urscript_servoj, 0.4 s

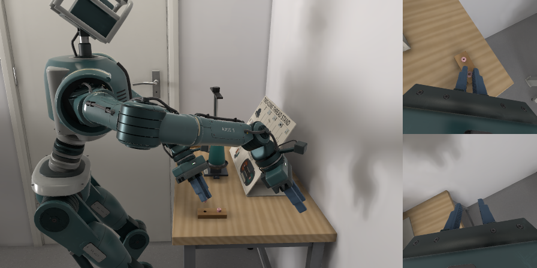R joints 109 71 -123 97 59 -54 -114, 549 -476 153, 55 -27 -79, -44 -90 0, 38. L joints 54 -9 -86 90 -153 71 45, 363 -239 61, 38 -49 -79, -79 -61 0, 13. Torso joints 354. Base. Camera 126 -1149 594, 22 92 -33, 97 -23 1
servoj([1.8995, 1.2470, -2.1413, 1.6966, 1.0334, -0.9408, -1.9965]) # right
rq_move(167) # right
servoj([0.9385, -0.1566, -1.5005, 1.5764, -2.6623, 1.2371, 0.7859]) # left
rq_move(226) # left
set_torso([0.354])
set_base([0.000, 0.000, 0.0000])

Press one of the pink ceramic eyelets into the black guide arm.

servoj([1.0388, -0.0346, -1.3481, 1.8306, -2.5637, 1.4876, 0.8635]) # left
rq_move(254) # left
set_base([0.000, 0.000, 0.0001])
